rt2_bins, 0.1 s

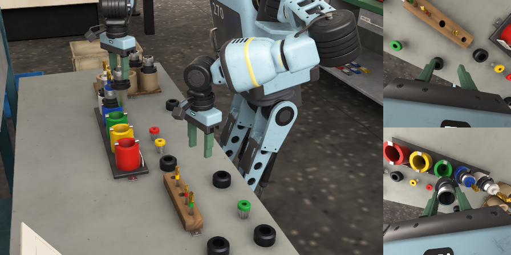R 460 62 215, 0 -1 -100, 50 -86 1, 40. L 320 418 125, 0 -1 -100, 32 -95 1, 54. Base. Camera 652 1359 727, -27 -83 -48, -95 31 0

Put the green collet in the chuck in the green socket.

0 132 132 128 128 128 131 183 121 145 123 129 128 131 129 128 128 128
